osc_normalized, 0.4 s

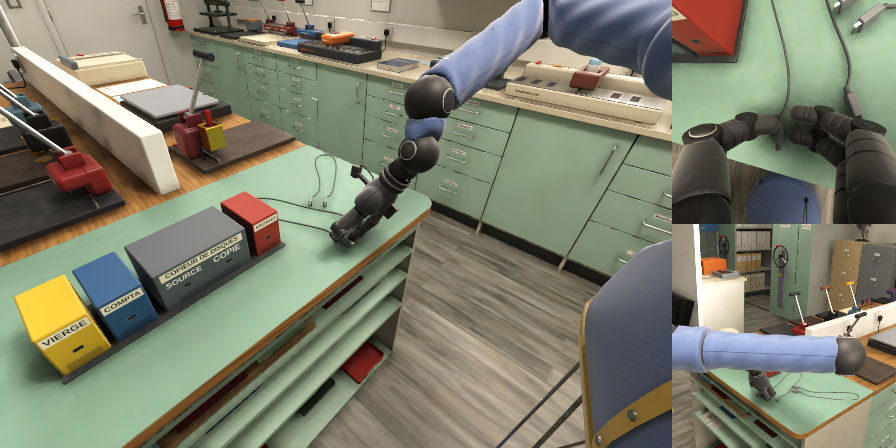R 600 -271 21, 51 17 -85, -16 -95 -28, 12, tips 0 -18 159, 15 16 160, -15 17 160. Camera 341 271 512, 36 -71 -61, -89 -46 1

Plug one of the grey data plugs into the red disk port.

[0.003, -0.001, -0.013, 0.000, 0.000, 0.000, 0.83, 0.000, -0.006, -0.002, 0.000, 0.000, 0.000, 0.000, 0.000, 0.000]
